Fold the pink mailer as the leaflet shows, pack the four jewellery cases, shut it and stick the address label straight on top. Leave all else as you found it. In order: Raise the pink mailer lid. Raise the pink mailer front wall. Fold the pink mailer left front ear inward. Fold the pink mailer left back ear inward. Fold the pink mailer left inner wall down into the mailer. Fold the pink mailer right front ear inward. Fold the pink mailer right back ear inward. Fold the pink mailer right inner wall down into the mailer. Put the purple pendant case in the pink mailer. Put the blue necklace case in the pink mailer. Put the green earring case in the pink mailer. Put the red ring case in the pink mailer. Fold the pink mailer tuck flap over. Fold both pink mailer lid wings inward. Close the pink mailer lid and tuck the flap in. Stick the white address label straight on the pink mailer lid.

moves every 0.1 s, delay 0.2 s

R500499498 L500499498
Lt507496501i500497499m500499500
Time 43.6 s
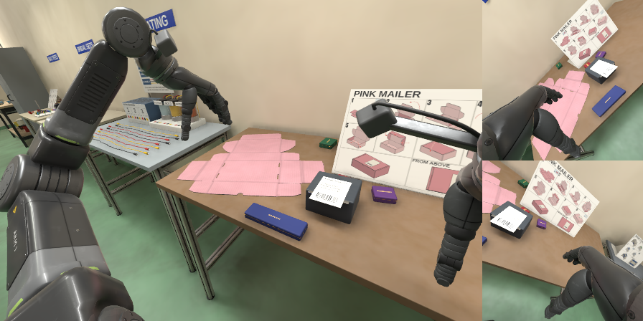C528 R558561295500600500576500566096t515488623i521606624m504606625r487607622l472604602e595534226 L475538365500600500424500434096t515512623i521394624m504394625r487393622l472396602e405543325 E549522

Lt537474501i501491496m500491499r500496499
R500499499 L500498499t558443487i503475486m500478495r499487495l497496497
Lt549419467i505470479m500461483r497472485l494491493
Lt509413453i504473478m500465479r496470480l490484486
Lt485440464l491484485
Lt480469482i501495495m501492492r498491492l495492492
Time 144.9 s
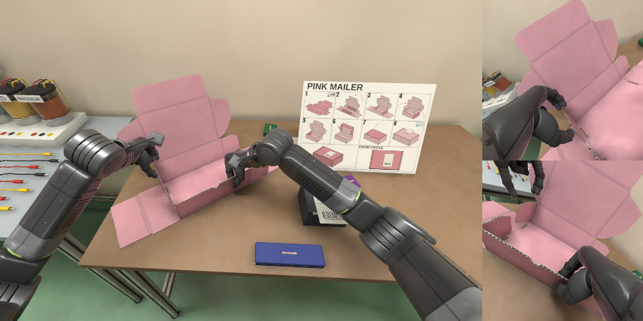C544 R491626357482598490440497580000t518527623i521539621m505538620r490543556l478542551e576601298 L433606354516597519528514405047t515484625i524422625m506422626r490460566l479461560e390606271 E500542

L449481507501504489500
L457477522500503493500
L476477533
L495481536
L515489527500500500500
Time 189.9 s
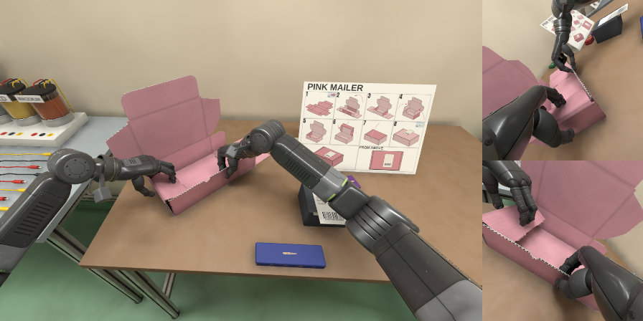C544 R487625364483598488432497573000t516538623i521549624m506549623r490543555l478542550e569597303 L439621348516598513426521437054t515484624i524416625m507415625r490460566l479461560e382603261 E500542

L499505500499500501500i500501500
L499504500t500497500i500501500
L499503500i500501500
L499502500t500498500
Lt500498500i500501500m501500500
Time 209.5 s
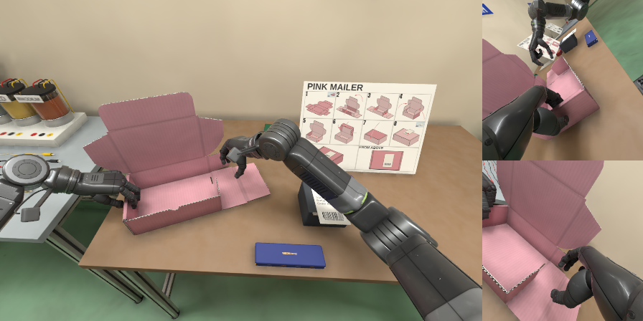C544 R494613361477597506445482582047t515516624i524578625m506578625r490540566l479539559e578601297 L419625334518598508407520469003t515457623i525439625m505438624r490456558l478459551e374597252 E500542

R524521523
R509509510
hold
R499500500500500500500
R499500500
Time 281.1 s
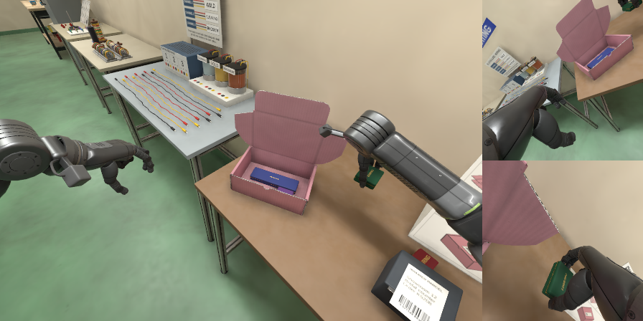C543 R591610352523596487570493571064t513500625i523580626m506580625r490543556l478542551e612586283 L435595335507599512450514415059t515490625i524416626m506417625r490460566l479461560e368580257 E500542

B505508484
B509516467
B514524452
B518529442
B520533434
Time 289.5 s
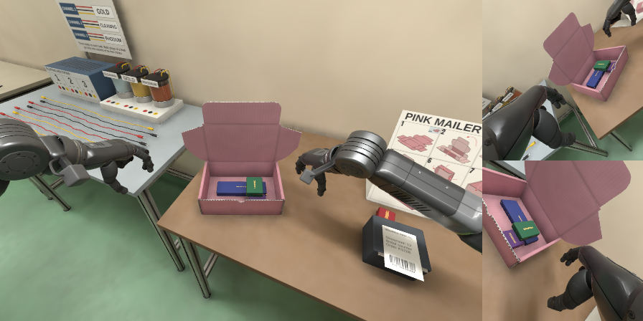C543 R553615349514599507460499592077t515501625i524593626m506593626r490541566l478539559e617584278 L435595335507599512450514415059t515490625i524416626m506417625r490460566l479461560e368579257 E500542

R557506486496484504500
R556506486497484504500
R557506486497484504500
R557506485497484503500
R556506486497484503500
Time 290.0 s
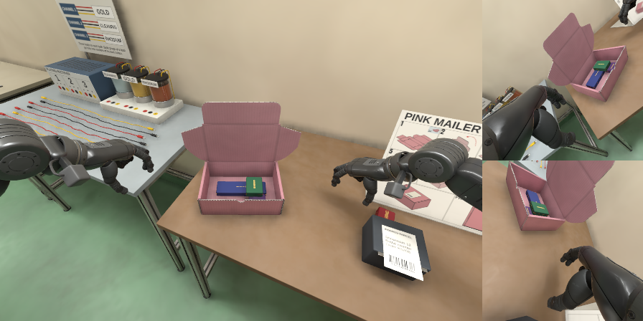C543 R577618343507600504439501579077t515501625i524593626m506593626r490541566l478539560e632572255 L435595335507599512450514415059t515490625i524416626m506417625r490460566l479461560e368580257 E500542

R554506486497484503500
R543505489498487503500
R523502494499493502500
R508501498499497500500
hold
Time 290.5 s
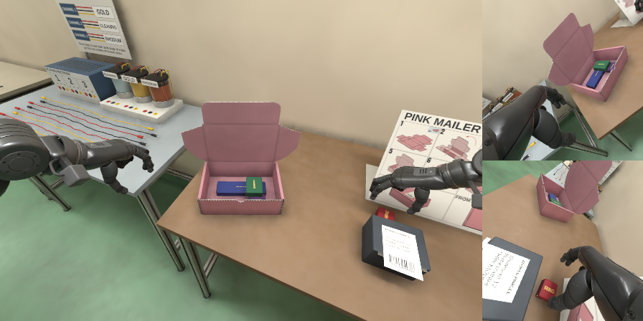C543 R605621336501600501420500560077t515501625i524593626m506593626r490541566l478539560e634567247 L435595335507599513450514415059t515490625i524416626m506417625r490460566l479461560e368580257 E500542

hold
hold
R499499499
R499502500t500501500i500499500m500498500
R502516502t500506500i500493500m500495500
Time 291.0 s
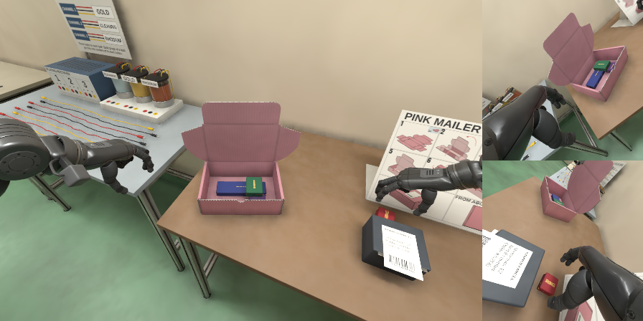C543 R609622335500600500418500557077t515501625i524593626m506593626r490541566l478539560e634567247 L435595335507599512450514415059t515490625i524416626m506417625r490460566l479461560e368580257 E500542

R504531505500499500500t500508500i500491500e497509508
R504535504t500503500i500497500m500495500e496513508
R502530503t500503500i500497500m500495500e497510506
R501526500t500499500i500501500m500499500e497511503
R500520500t500505500i500497500m500498500r500500499l501500499e498508503
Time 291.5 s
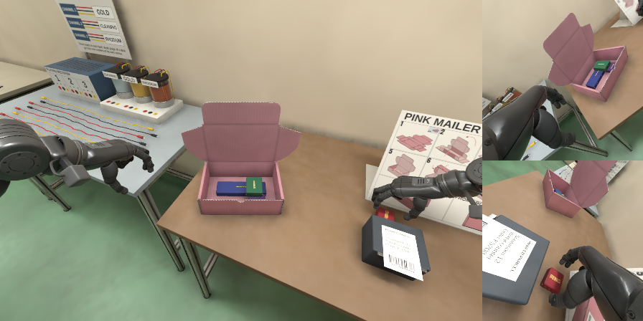C543 R610633336500600500417500556064t515507625i524586626m506587626r490541566l478539560e633571249 L435595335507599513450514415059t515490625i524416626m506417625r490460566l479461560e368580257 E500542

R500512500t500500499i500499500r500499500l501500500
R499506500t500502500m500498500
R499500500500500500500t500510499i500495499m500494498r500500498l500500499
Rt500501500i500499500m500500499r500500499l500499500
Rm500502500
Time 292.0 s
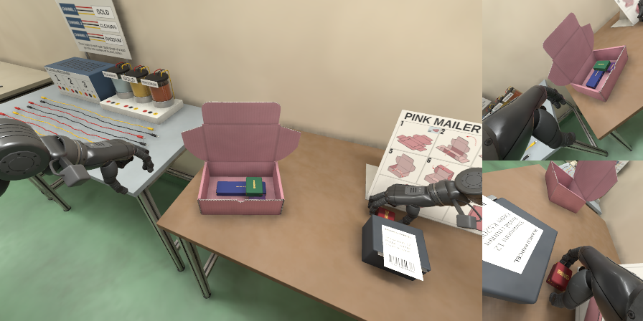C543 R610640336500600500417500556059t515510624i524584626m506583626r490540566l479539559e632574251 L435595335507599512450514415059t515490625i524416626m506417625r490460566l479461560e368580257 E500542

R500499500m500503501r500500501l500500501
Ri500501500
Rt500505500i500496500m500495500
hold
Rt500505500i500496500m500495500
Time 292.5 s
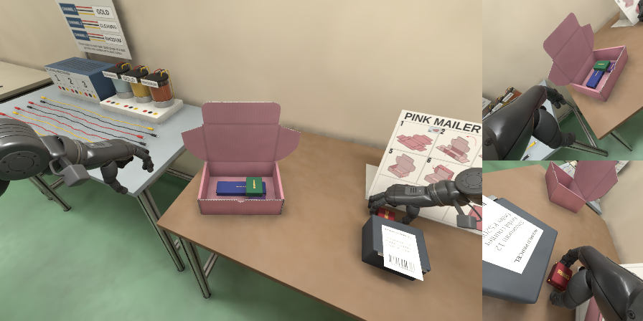C543 R610640336500600500417500556058t515511624i524583626m506584625r490540566l479539560e632574251 L435595335507599512450514415059t515490625i524416626m506417625r490460566l479461560e368580257 E500542

Rt500504500i500495500m500495500
Rt500504500i500495500m500495500
Rt500504500i500494500m500495500
Rt500499500i500494500m500495500
Rt500504499i500497499m500498499
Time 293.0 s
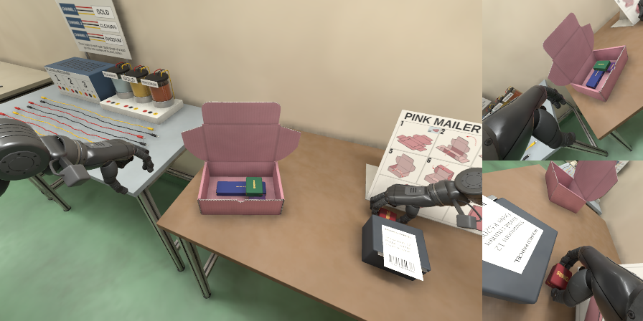C543 R610640336500600500417500556043t515517624i524576626m506575625r490540566l479539560e632574251 L435595335507599512450514415059t515490625i524416626m506417625r490460566l479461560e368580257 E500542

Rt501514498i499495499m500496499r500500498l500500498
Rt502523495i499493498m500494497r500500497l501500497
R499495500t502523495i499490498m500492497r500500497
R499489500i499488498m500489497r500500497l501501497
R498477500r500500497
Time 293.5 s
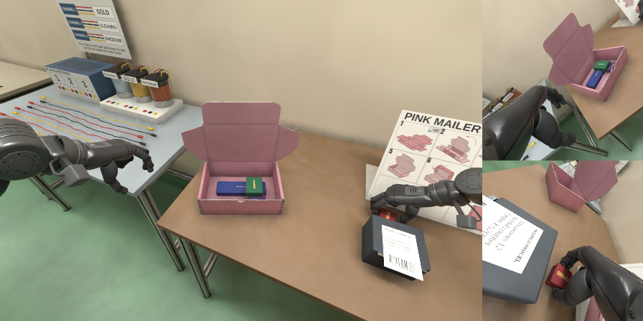C543 R610640336500600500417500556040t516520624i524574625m506574625r490540564l479539557e632574251 L435595335507599512450514415059t515490625i524416626m506417625r490460566l479461560e368580257 E500542

R497465500r500500497l500500498
R486461502500498500500t501521495r500500497l500500498
R469467505500496500500
R454477509500494500500r500501497l500501498
R446484510500493500500
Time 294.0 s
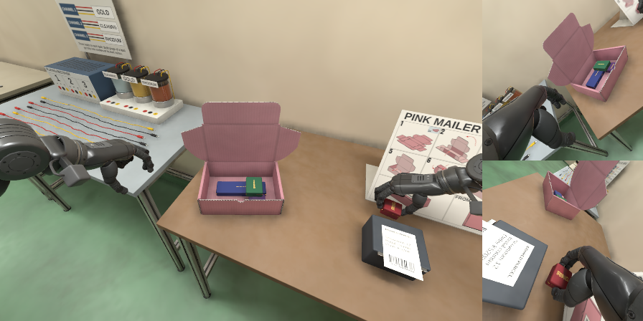C543 R607627337500600500416500555039t515519624i524574626m507574625r490540559l479540554e633570250 L435595335507599513450514415059t515490625i524416626m506417625r490460566l479461560e367580257 E500542

R444488510499492500500
R444489510500492500500r499501499l500501499e488511528
R444489510500492501500
R444489510500492501500
R444489509500492500500r500501499l500500499
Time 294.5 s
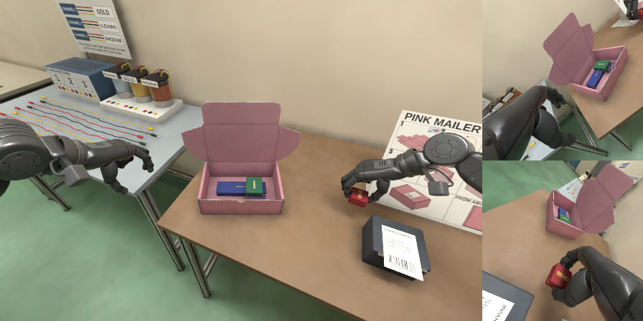C543 R581620341500600500410500544039t515519624i524574626m507574625r490541557l478541552e629575260 L435595335507599512450514415059t515490625i524416626m506417625r490460566l479461560e368580257 E500542

R444489510500493500500
R444490509500493500500
R444491508501492500500
R444492507501492500500e472504534
R443494505500492501500e469504533
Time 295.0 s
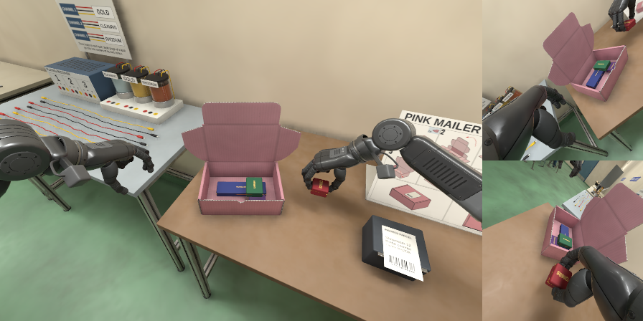C543 R553616346500600499405500532039t515519624i524574626m507574625r490542556l478541551e619581277 L435595335507599512450514415059t515490625i524416626m506417625r490460566l479461560e368580257 E500542

R443496504500492501500e467503532
R443498502500492500500
R443499502501493500500
R443499502501493500500
R443499502501492501500
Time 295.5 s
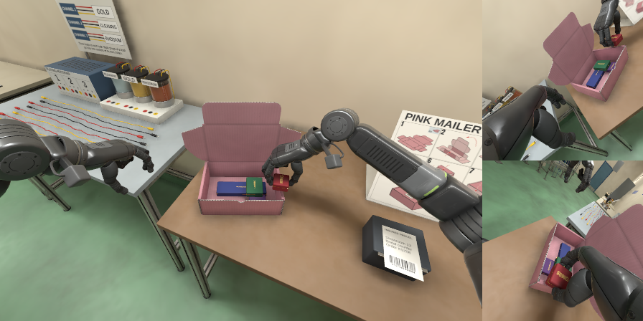C543 R528614349500600500402500520039t515519624i524574626m507574625r490542556l478541551e604583293 L435595335507599512450514415059t515490625i524416626m506417625r490460566l479461560e368580257 E500542

R443498502500492501500
R444498502500493501500
R446498502501493500500
R458499501501494500500
R477499500
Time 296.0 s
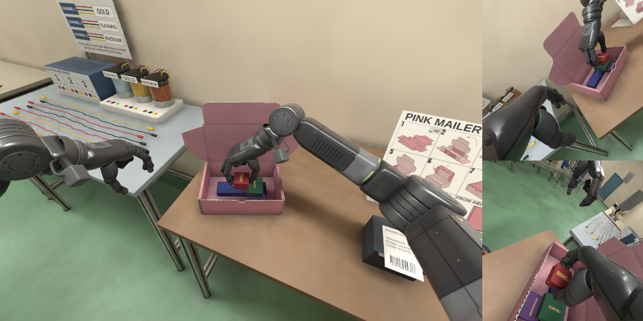C543 R499614350500600499400500507039t515519624i524574626m507574625r490542556l478541551e582584305 L435595335507599512450514415059t515490625i524416626m506417625r490460566l479461560e368580257 E500542

R494498499
R501498499
Rt503522495r500501500
hold
hold
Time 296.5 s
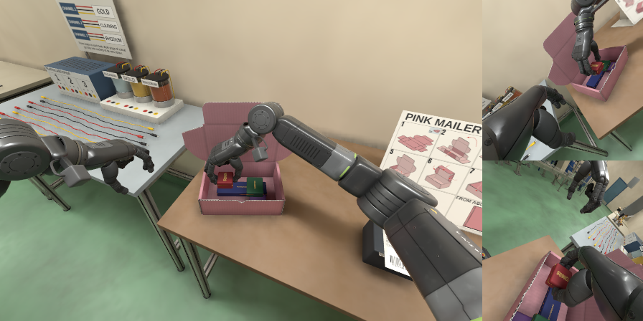C543 R488614351500600500400500502039t515519624i524574626m507574625r490542556l478541551e572583309 L435595335507599512450514415059t515490625i524416626m506417625r490460566l479461560e368580257 E500542

R500499499
hold
R501509498e501501499
R501526498
R501541498
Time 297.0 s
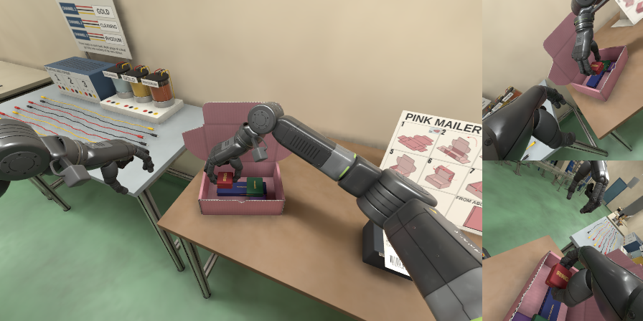C543 R487614351500600500400500502039t516519624i524574626m507573625r490543556l478541551e572583309 L435595335507599512450514415059t515490625i524416626m506417625r490460566l479461560e368580257 E500542

R501545498
R501539497
R501530498
R501522498
R501518499t501522495m499490497
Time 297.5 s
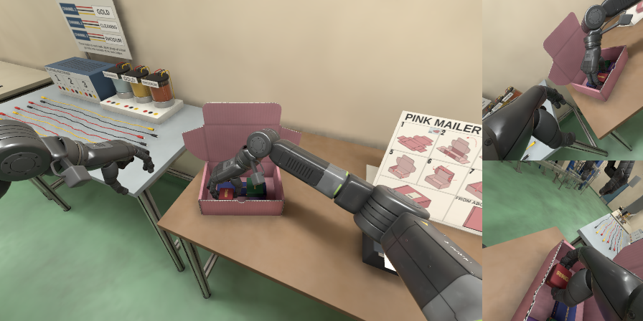C543 R487633350500600500400500502039t516519624i524574626m507573625r490543556l478541551e572591305 L435595335507599512450514415059t515490625i524416626m506417625r490460566l479461560e368580257 E500542

R501513499
R501507499
hold
hold
Rt501516497i499491498m500492498 Lt500497500i500503500m500503500
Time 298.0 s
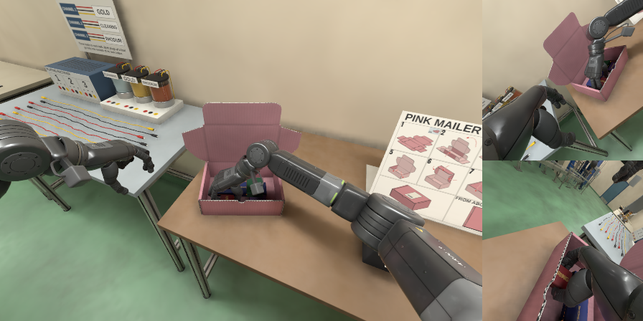C543 R487640350500600500400500502039t516519624i524574626m506573625r490543556l478541551e571595303 L435595335507599512450514415059t515490625i524416626m506417625r490460566l479461560e368580257 E500542

Rt500506499i500497499m500497499 Lt500492500i500508500m500508500
Rt500499500i500501500m500501500 Lt500488500i500512500m500512500
Rt500499500i500501500 Lt500489500i500512500m500512500
Rt500499500i500502500m500502500 Lt500490500i500506500m500505500
Rt500498500i500502500m500502500 Lt500497500i500505500m500504500
Rt500496500i500505500m500505500r500499501l500499501 Li500501500m501500500
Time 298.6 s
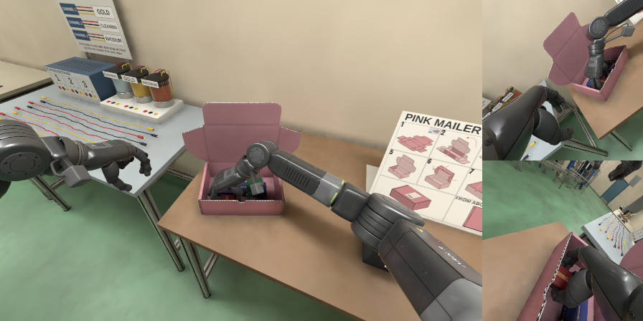C543 R487640350500600500400500502043t516517624i524575626m506575625r490543556l478541551e571595304 L435595335507599512450514415034t515478625i524429626m506430625r490460566l479461560e368580257 E500542

Rr500500503 Lt500495498i500505499m500504499r500500499l500500499
Rr500499504l501498505 Lt500498500i500501500m500502500r500501500l501500500
Rt499499500r500497504l501499504 Lt500495499i500503499r500500499l500500499
R501496499t499500500r500498506 L503497500t501490498i499505499m500504499r500500497l500500498
R501483498r500500504l500500502 L516488507500496500500t500501500i500499500m500499500r500500501l500500501
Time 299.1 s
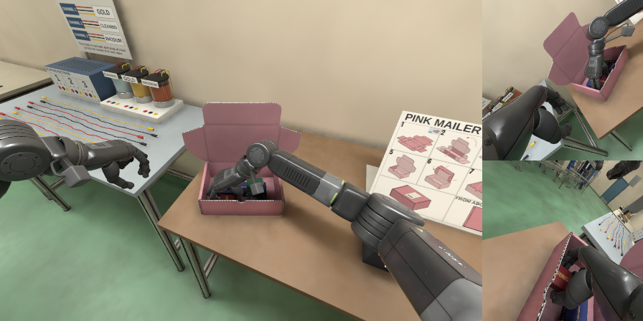C543 R487640350500600500400500502052t516513624i524580626m506580625r490542559l478540554e571595304 L435595335507599512450514415025t515473624i524434625m506433625r490460566l479461559e368580257 E500542

R501467498r500501503 L531477516500493500500m500499501r500500501l500500501
R501453500r500500502l500500502 L541470521500491500500m500498501r500500502
R504446502e504473512 L543469522499491501500
R516449502l500500502 L542469521499490501500
R531461502500500501500r500500501 L541470520500491501500
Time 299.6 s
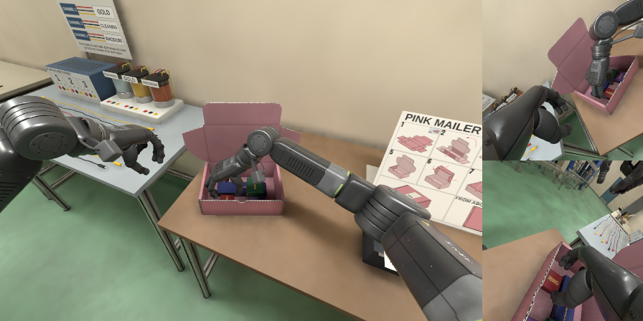C543 R488630350500600500400500502052t515513624i524581626m506580625r490541565l478539557e572591305 L444588340506599513457514411025t515473624i524433625m506433625r490460566l479461560e377584272 E500542

R546478501l501500501 L541469520500491500500
R556492500499499502500l501500501 L542469520500491500500
R560502500499499502500 L541469521500490500500
R561506500500500502500 L541470521500490500500
R559507500500500502500 L541472522500491500500
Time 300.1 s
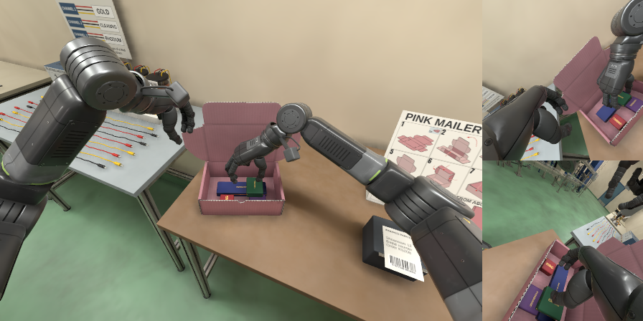C543 R506613351498600500400498501052t515513624i524581626m506580625r490540566l479539559e584583304 L466572352504599512473512405025t515473624i524433625m506433625r490460566l478461560e398577298 E500542

R555507499500500502500e533500479 L541474524500491501500
R537504499 L540479528500490501500
R516502499 L538486532500490500500
R502500499 L536493535500491500500e537469509
L532497535501492500500e530465505
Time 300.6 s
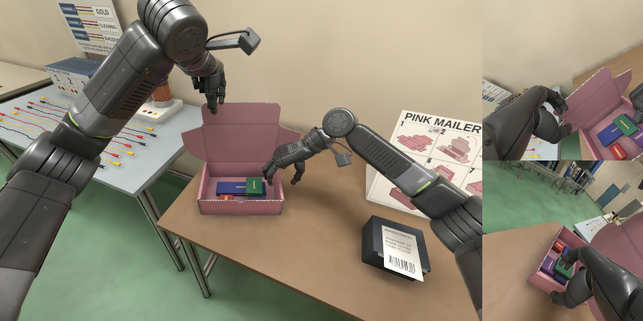C543 R530617351494600501400494501052t515513624i524581626m506580625r490540566l479539559e601585294 L486560365501599511489511401025t515473624i524433625m506433625r490460566l478461560e421563312 E500542

L519498524501494499500e518473502
L509499510
hold
hold
L498499500501500500500
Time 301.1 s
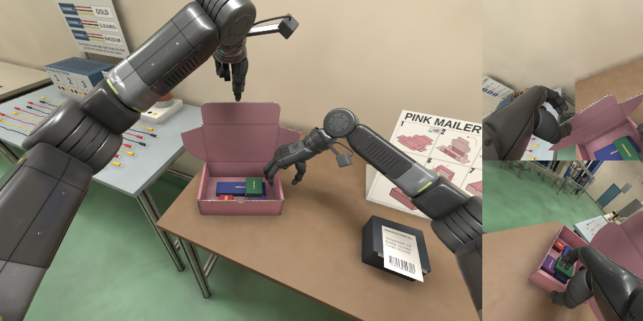C543 R530617351495600500400495501052t515513624i524581626m506580625r490540566l479539559e601585293 L497559376500599510499510401025t515473624i524433625m506433625r490460566l478461560e434551314 E500542

hold
hold
R500499499
hold
R498499499 L498499498
hold
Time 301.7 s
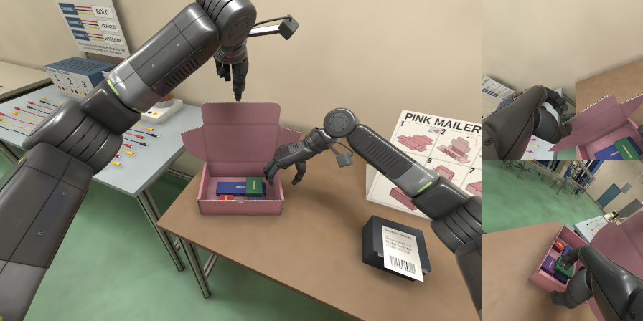C543 R530617351495600500400495501052t515513624i524581626m506580625r490540566l479539559e601585293 L497559377500599511499511401025t515473624i524433625m506433625r490460566l478461560e434551314 E500542

hold
hold
R499507499t500503500i500497500m500497500 L499510500t500498500i500502500m500502500
R499515499t500509500i500492500m500492500 L499521500t500497500i500501500
R499520499t500512500i500488500m500488500 L499528501t501490498i499504499m500505498r500500498l501500498
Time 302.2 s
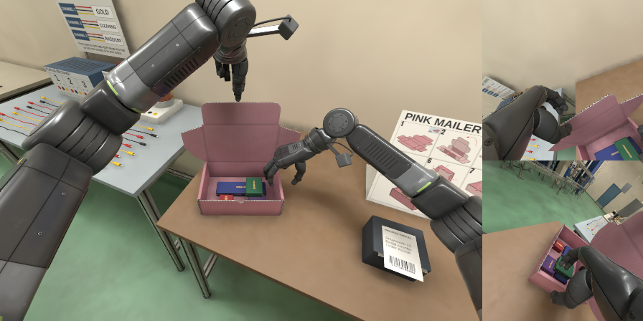C543 R530617351495600500400495501052t515513624i524581626m506580625r490540566l479539559e601585293 L497559377500599511499511401025t515473624i524433625m506433625r490460566l478461560e434551314 E500542

R499519499500500500500t500502500i500499500m500499500 L499525501t500499500i500501500m500501500r499500500l501500500
R499520499t501508499i499496499m500496499r500500498l500500499 L499516500t501494499i500504500m500504499r500500499l500500499
R499518499t500502500i500496500m500496500r499500500l500499500 Lt499504501i500499501m500499501r500500501l500500501
R499511499t500503500i500495500m500496500
R499504499t500502500i500499500m500499500r500500501l500500501
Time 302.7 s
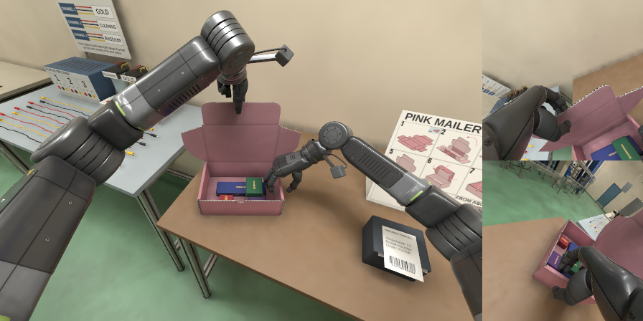C543 R530626351495600500400495501035t515522624i524573625m506573625r490540566l479539559e600589292 L497570377500599511499511401016t515468623i524436625m506437625r490460565l479461559e433558314 E500542

Rt501512498i499495499m500495499r500500498l500501498 Lm500499500
Rt500501500i500499500m500499500r501500500l500501500 L498499499
Rt500506498i500495499m500496499r500500499l501500499
Rt499495501i501502501m500502501r500500501l501500501
hold
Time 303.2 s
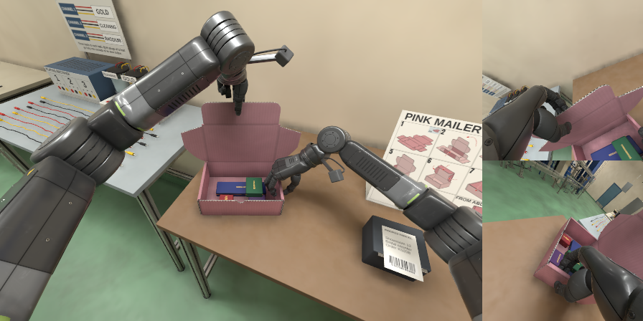C543 R530629351495600500400495501020t516530624i523566625m506566625r490540565l478540559e600590292 L497570377500599511499511401021t515471624i523435626m506436625r490460566l479461560e433558314 E500542

R499498499l500500501
Ri500501500
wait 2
Rt500505500i500494500m500495500 Lt500495500i500506500m500505500
hold
Rt500505500i500494500m500494500 Li500506500m500505500
Rt500504500i500494500m500494500 Lt500496500i500506500m500505500
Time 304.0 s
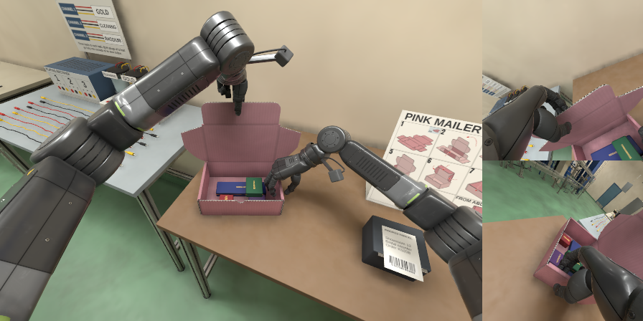C543 R530629351495600500400495501024t515528624i524566626m506566626r490540566l479539560e600590292 L497570377500599511499511401019t515470624i523436626m506437625r490460566l479461560e432558314 E500542

Rt500504500i500494500m500495500 Li500506500m500505500
Rt500504500i500493500m500494500 Lt500496500i500507499m500505500
Rt500504500i500498499m500499499 Lt500496500i500506499m500505500
Rt500501500i499497499m500498499 Lt500496500m500505500
Rt501514495i498490496m500492496r500500499l500500499 Lt501493498i499504499m500503499
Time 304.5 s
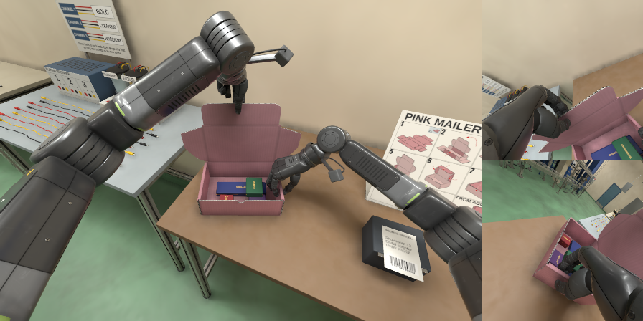C543 R530629351495600500400495501008t515535624i524558626m506558626r490540566l479539560e600590292 L497570377500599511499511401003t515464624i524446626m506445625r490460566l479461560e433558314 E500542

Rt503527488i496483494m499485493r500500497l500500497 Lt503479491i497510495m499508494r500500498l500500498
Rt505537480i495479490m498481490l501500497 Lt505466482i495516491m498514490r500500497
Rr500500497 Lt505465480i495518490m498516489r500500497l501500497
R499499499i495479490r500500497l501501498 Lt504465481i493519491r500500497
R499501499l500500498 Lm496516491r500500497l501499497
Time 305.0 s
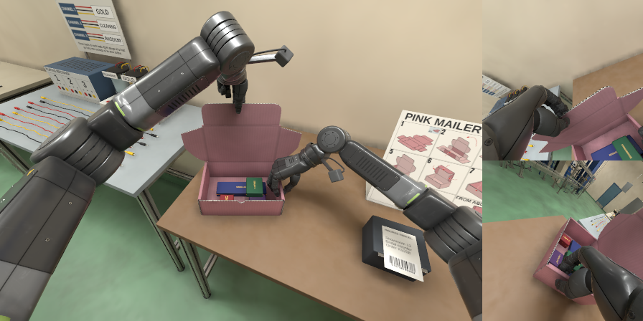C543 R530629351495600500400495501003t515537624i524555626m507556625r490540564l479539557e600590292 L497571377500599511499511401000t516460624i525448625m507448624r490460564l479461558e432558314 E500542

R499502499r500500497l500500498 L499498497503500500500r500500497
R499503499r500500497l500500498 L499499495507500500500r500500497l500500498
R499504499 L499500493510500500500t505465480i493519490m497516490r500499497l500500498
Rr500501497l500501498 L499500492512501500500
R499505499 L499500495514500500500
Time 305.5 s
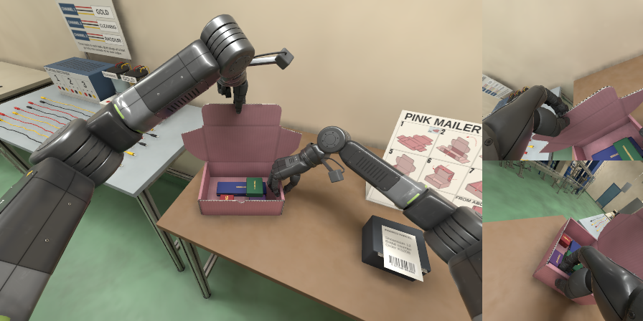C543 R530629352494600500400494501003t516537624i524555626m509556625r490540560l479540554e600590292 L497570377500599515499515401000t516460624i525449625m508448625r490460560l479460554e431559314 E500542

L499501500517500499500r499499498l500499498
Rr500501499l500501499 L498502501519500499500
L498503498520500500500
L499505495520500500500t505467481i493520489r500498499l500499499e486513495
Ri495480491m496482490r499502499 L499507493520500500500e487513495
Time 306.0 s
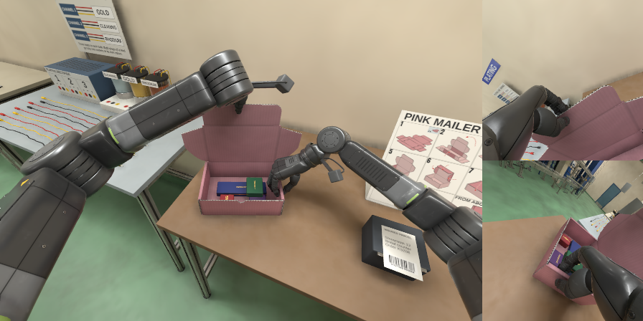C543 R530630352494600500400494501003t516537624i524555626m509555625r490541557l478541552e599590292 L497571377501592540499540408000t516459623i525448626m506448625r490459557l478459551e425565313 E500542

L499509492520500500500
L499512492520500500500
L498514492520500500500t504468483i493522489m498519489
L498517493520500500500
L499520494519500501500
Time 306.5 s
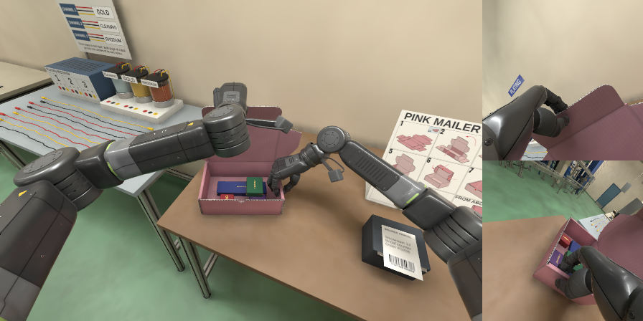C543 R530629352494600500400494501003t515537624i524555626m508556625r490543556l478542551e600590293 L497572375501572569500569428000t516458623i525447626m506447625r490457556l478458551e420572311 E500542

L498523496517500501500e496519493
L499525496513500501500t505470484i493524488m498520488e497516494
L499525497509500500500
L499524498504500500500
L498524499502500500500
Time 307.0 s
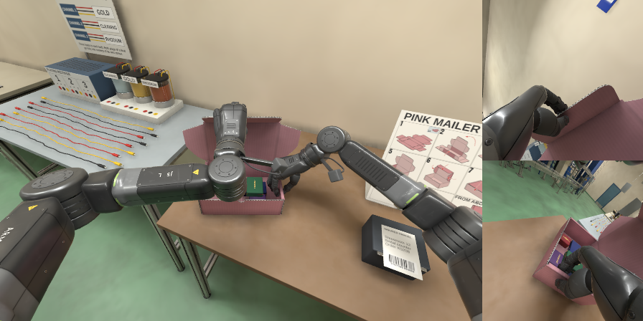C543 R530629353494600501400494501003t515537624i524555626m508556625r490543556l478542551e599590293 L497577371501547588499588453000t515458623i524447626m506447625r490457556l478458551e417581308 E500542

L498520500501499501500t505467481i494521489m499517489
L498513501500499501500
hold
Lt505464480i495520490m499516490
hold
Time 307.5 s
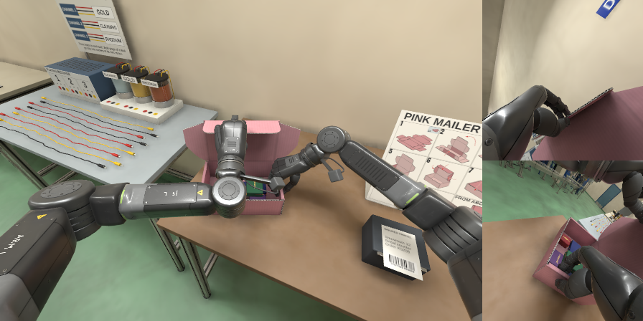C543 R530629352494600500400494501003t515537624i524555626m508556625r490543556l478542551e599590293 L497584370501540591500591460000t515461624i524449625m506448624r490457556l478458551e417586306 E500542

L498507502t504472487i496515493m499513493
L498510499499500500500t501490497i499506498m500505498
L498514497501500500500t500501500i500500499m499500500
L499517497503499500500t499501500i500499500m498500500
L498518499505499501500t500501499i500499499m499499499e503507497
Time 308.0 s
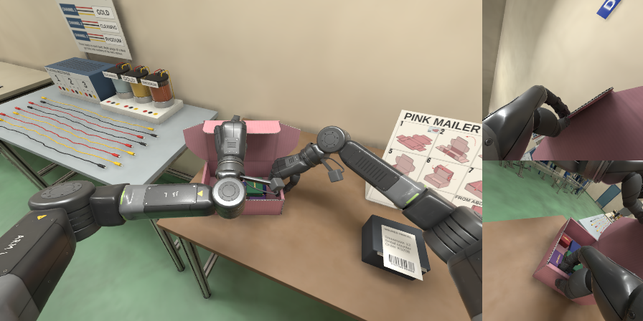C543 R530629352494600500400494501003t515537624i524555626m508555625r490543556l478542551e599590293 L497584370502539592500592461000t516462624i524448626m508447625r490457556l478458551e417586306 E500542

L498519501506499501500t500501499i499499499m499499499
L498520502506500501500t500504499i500495499m499497499r500501501l500501501
Rt506536480 L498521504505500500500t500510500i500488500m500490500r500501502
L498521506504499500500t500512500i500486499m500488499r500502506l500501504
L498519509503499500500t500506501i499489499m500490499r500501504l501503505
